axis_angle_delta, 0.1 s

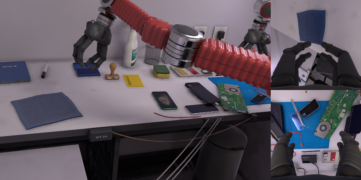R 532 47 907, 0 0 -100, 0 100 0, 126, tips 18 -74 147, 18 74 147, -18 74 147, -18 -74 147. L 494 778 937, -12 42 -90, 24 -87 -43, 26, tips 18 21 146, 18 -21 147, -18 -21 147, -18 21 147. Camera -517 962 1358, 84 -32 -45, -31 -95 10

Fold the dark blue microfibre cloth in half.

right position: 0.0 0.0 0.0; rotation: -0.90 0.29 0.34 0.1
left position: 0.0 -0.1 -2.3; gripper: 2.6; thumb: 0.0 0.0 0.0; index: 0.0 0.0 0.0; middle: 0.0 0.0 0.0; ring: 0.0 0.0 0.0
